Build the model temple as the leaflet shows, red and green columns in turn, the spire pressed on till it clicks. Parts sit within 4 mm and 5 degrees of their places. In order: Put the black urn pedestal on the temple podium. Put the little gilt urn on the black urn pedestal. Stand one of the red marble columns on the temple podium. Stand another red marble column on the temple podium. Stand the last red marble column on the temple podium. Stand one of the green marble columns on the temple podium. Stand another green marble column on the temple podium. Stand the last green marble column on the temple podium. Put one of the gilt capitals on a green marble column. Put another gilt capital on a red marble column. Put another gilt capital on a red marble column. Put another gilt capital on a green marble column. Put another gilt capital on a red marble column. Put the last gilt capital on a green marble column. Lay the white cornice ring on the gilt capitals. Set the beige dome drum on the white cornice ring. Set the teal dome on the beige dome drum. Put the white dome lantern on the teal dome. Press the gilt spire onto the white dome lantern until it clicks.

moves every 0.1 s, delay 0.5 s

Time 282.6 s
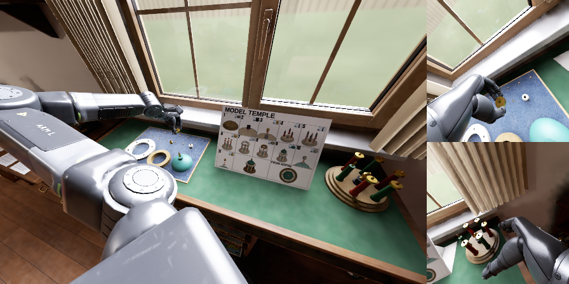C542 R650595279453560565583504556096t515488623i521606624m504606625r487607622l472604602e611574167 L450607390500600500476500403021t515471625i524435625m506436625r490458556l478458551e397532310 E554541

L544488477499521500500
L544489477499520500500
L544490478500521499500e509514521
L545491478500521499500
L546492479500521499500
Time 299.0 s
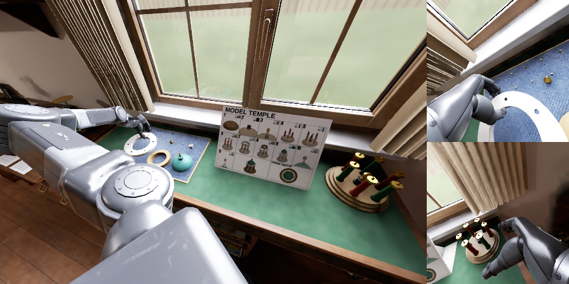C542 R651595278453560565583504556096t515488623i521606624m504606625r487607622l472604602e611574167 L399624405500600500488500401026t515474624i524433625m507433624r490459557l478459552e396540311 E554541

L536486485499511500500
L526490489499508500500
L513494494
L505497498
hold
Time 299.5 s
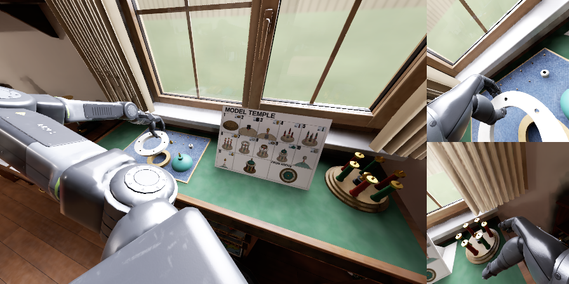C542 R650595279453560565583504556096t515488623i521606624m504606625r487607622l472604602e611574167 L424615395500600501465501406026t516474624i524433625m507434624r490458556l478458551e396529307 E554541

hold
L501498499
B502497500
B508488500
B516475500
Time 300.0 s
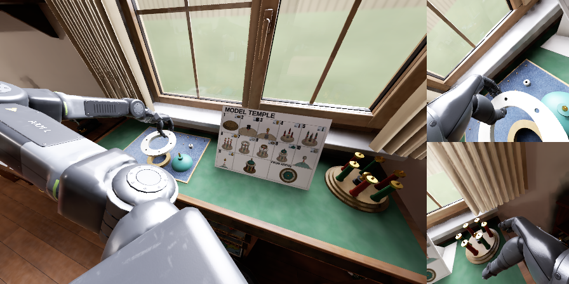C542 R650595279453560565583504556096t515488623i521606624m504606625r487607622l472604602e611574167 L435611391500600500455500411026t516474624i524433625m507434624r490458556l478458551e397527306 E554541

B523463500
B528454500
B532450499
B532450499
B529455500
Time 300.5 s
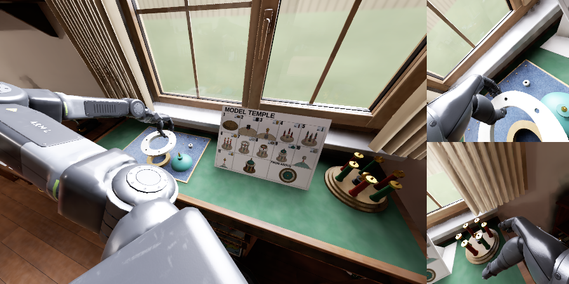C542 R651594278454560565583504556096t515488623i521606624m504606625r487607622l472604602e613574167 L436612390501600500455500411026t516474624i524433625m507434624r490458556l478458551e398527305 E554541

B522464500
B515476500
B507489500
hold
hold
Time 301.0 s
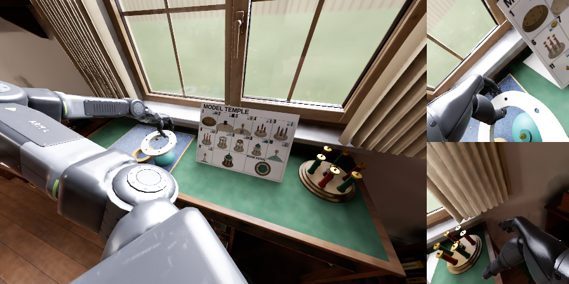C542 R651595278453560565583504556096t515488623i521606624m504606625r487607622l472604602e610574168 L435611390500600500455500411026t516474624i524433625m507434624r490458556l478458551e396526306 E554541

L499499500499501500500
hold
hold
hold
hold
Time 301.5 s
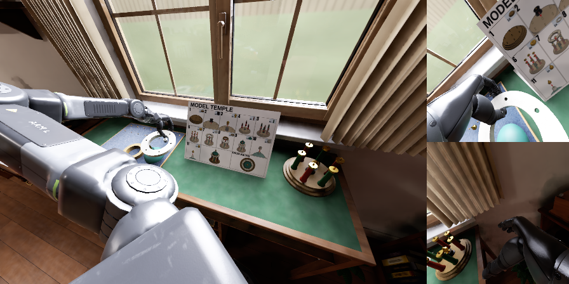C542 R650595279453560565583504556096t515488623i521606624m504606625r487607622l472604602e610574168 L434611391500600500455500411026t516474624i524433625m507434624r490458556l478458551e395527306 E554541

hold
hold
hold
L505486497
L511474495t501476492m499509497r500499499
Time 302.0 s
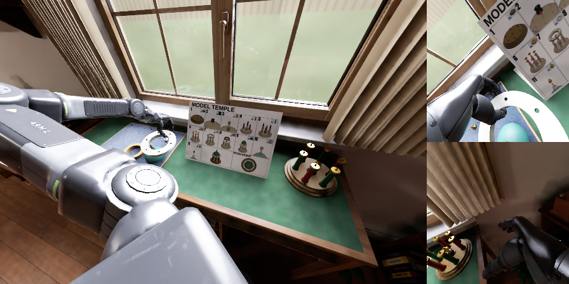C542 R650595278453560565583504556096t515488623i521606624m504606625r487607622l472604602e611574167 L435611390500600500454500411026t516474624i524433625m507434624r490458556l478458551e396527306 E554541

L525468489500501501500
L539472482499502501500
L550480477499506500500
L554489476499509500500
L555494476499511500500
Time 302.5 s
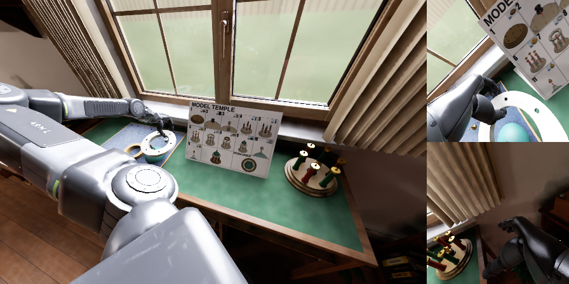C542 R650595279453560565583504556096t515488623i521606624m504606625r487607622l472604602e611574167 L436610390500600500454500411026t516474625i524433625m507434624r490458556l478458551e396527305 E554541

L555496476499512501500
L555495476499512501500
L556495475499512501500
L555496475499511500500
L555496475499511500500
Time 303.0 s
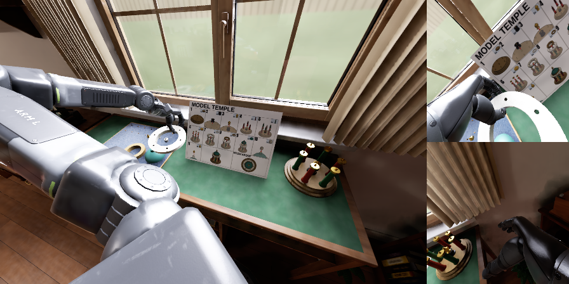C542 R650595279453560565583504556096t515488623i521606624m504606625r487607622l472604602e611574167 L454599382500600500448500415026t515474624i524433625m506433624r490457556l478458551e401516305 E554541

L555496475499511500500
L555496475499511501500
L555496474498512501500
L553496476499512501500
L542496481499509500500
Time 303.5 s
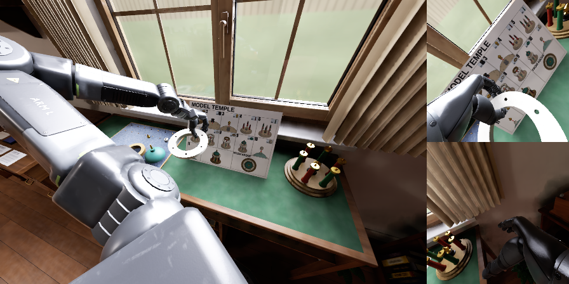C542 R650595279453560565583504556096t515488623i521606624m504606625r487607622l472604602e611574167 L482597370498600499431498427026t515474624i524433625m506433624r490457556l478458551e407513314 E554541

L530497486499506500500
L523496489500505500500
L520497491500504500500
L521497491499504500500e528590520
L529498488499506500500e546585517
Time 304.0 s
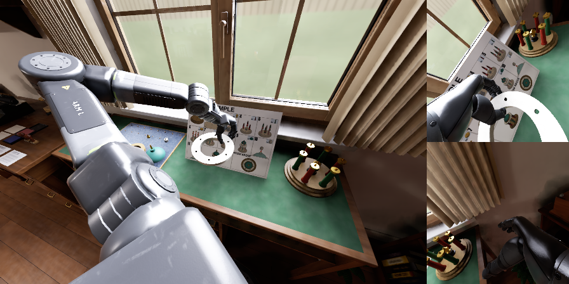C542 R650595279453560565583504556096t515488623i521606624m504606625r487607622l472604602e611574167 L510596357497600499418496443026t515474624i524433625m506433624r490457556l478458551e416527333 E554541

L541495483500509501500e561564518
L548496480500510501500e570550514
L553497480500511501500
L556496481500512501500
L557496482500512501500
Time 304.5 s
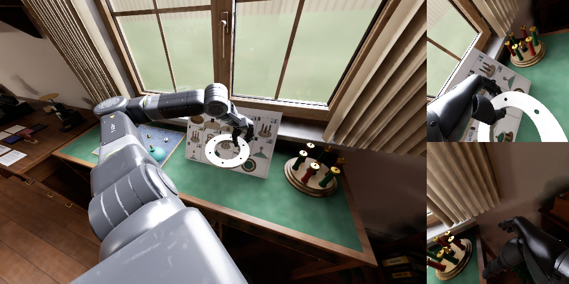C542 R650595279453560565583504556096t515488623i521606624m504606625r487607622l472604602e611574167 L522596352497600498414496450026t515474624i524433625m506434624r490457556l478458551e425559345 E554541

L557497484500511501500
L557498486499511500500
L557499488499511500500
L557499489499511500500
L557499491500511500500
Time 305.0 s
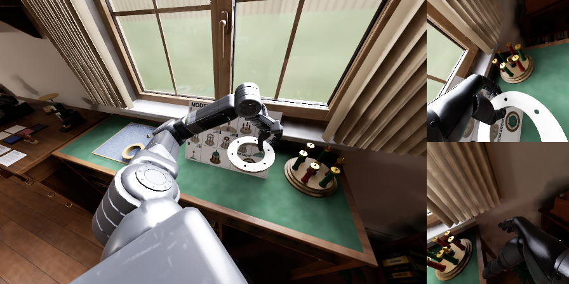C542 R650595279453560565583504556096t515488623i521606624m504606625r487607622l472604602e610574167 L546595343496600498406495466026t515474624i524433625m506433624r490457556l478458551e458583350 E554541

L558499493500511500500
L557500495500511500500
L554501497499511500500
L548502500499508499500
L539504504500504499500t503476492m500508498
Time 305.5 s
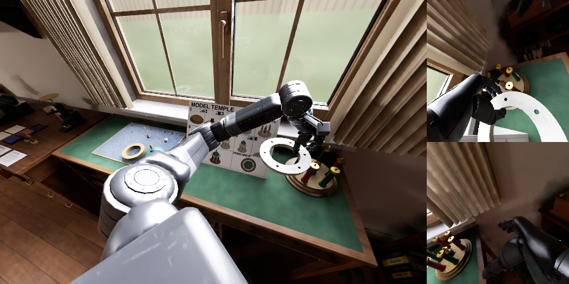C542 R650595278453560565583504556096t515488623i521606624m504606625r487607622l472604602e610574167 L576595336494600498401494485026t515474624i524433625m506433624r490457556l478458551e489585347 E554541

L530506509500502499500
L524508515
L519509519
L513510520
L506507516
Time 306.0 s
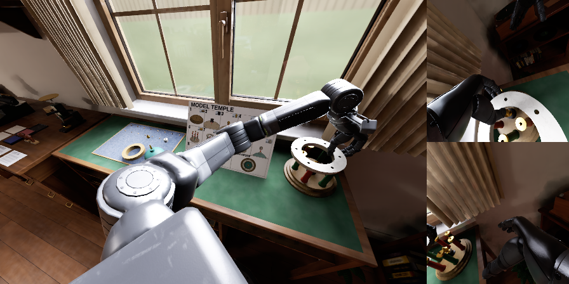C542 R650595278453560565583504556096t515488623i521606624m504606625r487607622l472604602e610574167 L604596334492600498400492504026t515474624i524433625m506433624r490457556l478458551e513578338 E554541

L501503509
hold
L498498501501499500500
hold
hold
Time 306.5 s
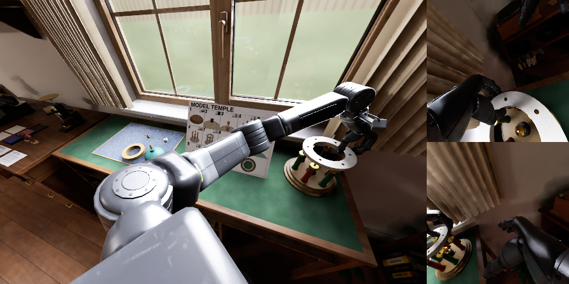C542 R650595278453560565583504556096t515488623i521606624m504606625r487607622l472604602e610574167 L617600340493600498400493507026t515474624i524433625m507433625r490457556l478458551e523572331 E554541

hold
hold
L497498500
L496498500
hold
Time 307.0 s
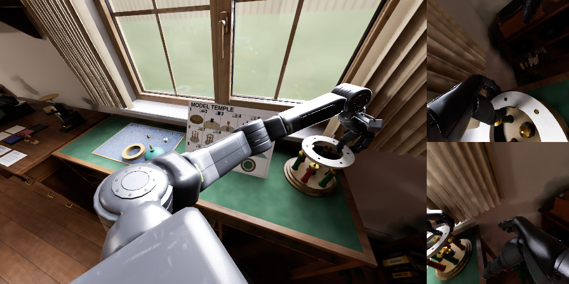C542 R650595278453560565583504556096t515488623i521606624m504606625r487607622l472604602e610574167 L618602342494600499400494506026t515474624i524433625m507433625r490457556l478458551e523572331 E554541

L497498500500500501500
L498498500
hold
hold
hold
hold
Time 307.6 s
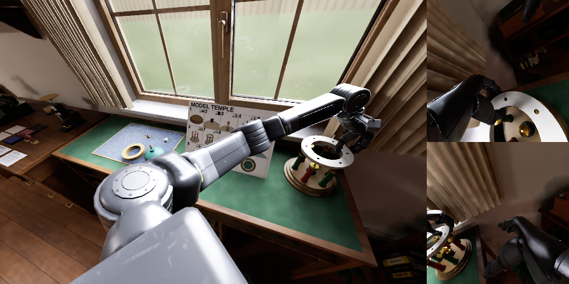C542 R650595278453560565583504556096t515488623i521606624m504606625r487607622l472604602e610574167 L617602342494600499400494506026t515474624i524433625m507433625r490457556l478458551e523572331 E554541

hold
L498500500501499501500
L498503499501498501500
L498507499501498501500
L498508500
L499507500
L499506500
L498504500
Lt504476492m499509497
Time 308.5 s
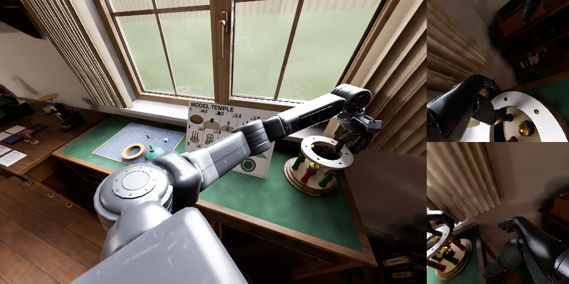C542 R650595278453560565583504556096t515488623i521606624m504606625r487607622l472604602e610574167 L617603342493600500400493504026t515474624i524433625m507433625r490457556l478458551e523572331 E554541

L498498500
hold
hold
hold
hold
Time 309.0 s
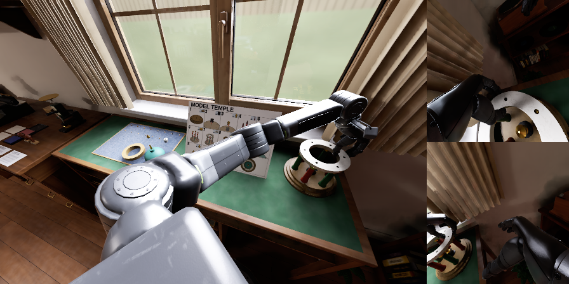C542 R650595278453560565583504556096t515488623i521606624m504606625r487607622l472604602e610574167 L617607342493600500400493503026t515474624i524433625m507433625r490457556l478458551e522575330 E554541

hold
L498498500500500500500t501488497i499506499m500504499
Lt500499500i500501500m500501500
Lt500501500i500499500m500499500
Lt500501500i500498500m500498500
Lt500501500i500498500m500498500
L499497500t500502500i500497500m500497500
L498488500t500508499i500493500m500493500r500501504l500500502
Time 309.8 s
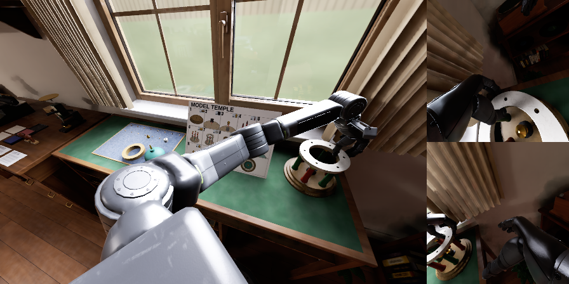C542 R650595278453560565583504556096t515488623i521606624m504606625r487607622l472604602e610574167 L617607342493600500400493504026t515474625i524433625m506433625r490457556l478458551e522575331 E554541

L497479500t500506500i500494500m500494500l500501503
L494476500t500504500r500502507l501502506
L491479500r500501504
L492487500l500500503
Lr500500502l500500502
Lr500501503l500500502
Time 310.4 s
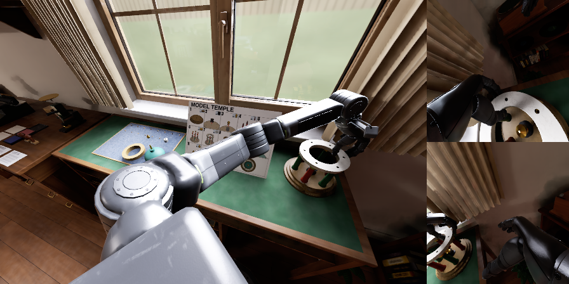C542 R650595278453560565583504556096t515488623i521606624m504606625r487607622l472604602e610574167 L617605342492600500400492503035t515479625i524428625m506428625r490458556l478458551e523574331 E554541

Lr500500502l501501502
Lr500500502
L493495500
L482489501
L467486501500499499500
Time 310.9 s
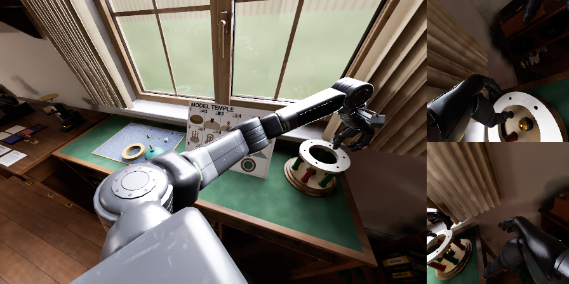C542 R650595278453560565583504556096t515488623i521606624m504606625r487607622l472604602e610574167 L615598342493600500400493503043t515483625i524424625m506424625r490459563l478460557e522571333 E554541

L453488501500497499500e462514525
L444492501500495499500
L440496501500494500500
L439498501499494500500
L439499502499494500500
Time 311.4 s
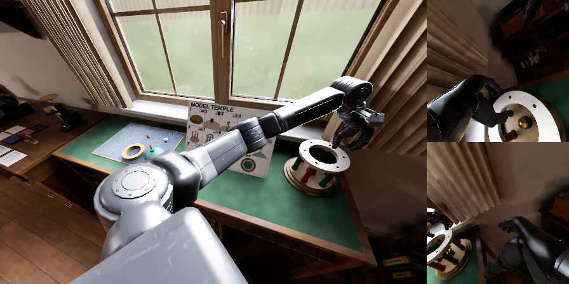C542 R650595278453560565583504556096t515488623i521606624m504606625r487607622l472604602e609574167 L612596342493600500400493503043t515483625i524424625m506424625r490460566l479461559e519572334 E554541

L439500503499494500500
L439500504500494500500
L440499506500495500500
L440499508499495500500
L440499510499494500500
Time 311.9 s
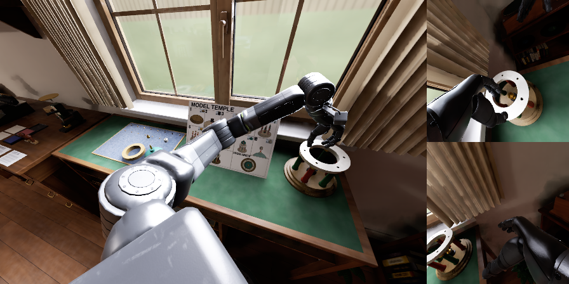C542 R650595278453560565583504556096t515488623i521606624m504606625r487607622l472604602e610574167 L586592343495600501400495495043t515483625i524424625m506424625r490460566l479461559e497581346 E554541

L441499512499494500500
L441499514500494500500
L441500516500494500500e422461488
L448499515500495500500e427445484
L462498512500497500500e443433483
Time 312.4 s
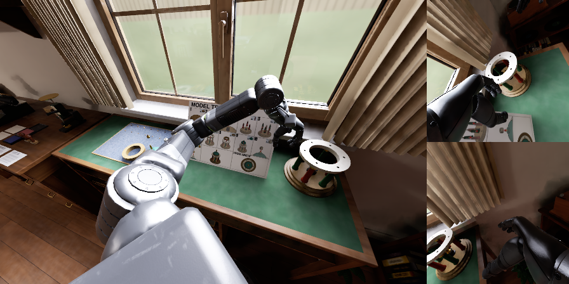C542 R650595278453560565583504556096t515488623i521606624m504606625r487607622l472604602e610574167 L556593345496600500401496485043t515483625i524424625m506424625r490460566l479461559e467583351 E554541

L474499508500498500500e461418482
L479499507500498501500e474417480
L477498509500497500500
L468498512500496500500
L454499518500495499500
